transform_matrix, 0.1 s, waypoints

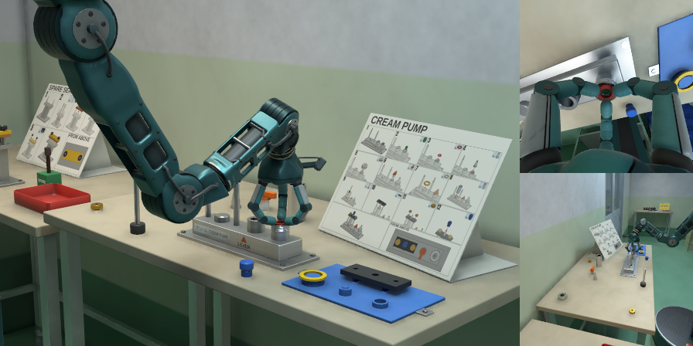R 504 179 924, 0 0 -100, -45 -89 0, 23, tips 0 -20 136, 17 10 136, -16 9 136. Base. Camera -117 -1331 1397, 35 91 -22, 93 -36 0
matrix: 0.892 -0.452 0.005 0.504 -0.452 -0.892 -0.002 0.179 0.005 -0.001 -1.000 0.924; gripper: 0.023; thumb: 0.000 -0.020 0.136; index: 0.017 0.010 0.136; middle: -0.016 0.009 0.136
base: 0.000 0.000 0.000

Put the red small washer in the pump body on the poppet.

matrix: 0.892 -0.452 0.002 0.505 -0.452 -0.892 -0.007 0.179 0.005 0.006 -1.000 0.925; thumb: 0.000 -0.021 0.136; index: 0.018 0.010 0.136; middle: -0.017 0.009 0.136
base: 0.000 0.000 -0.001
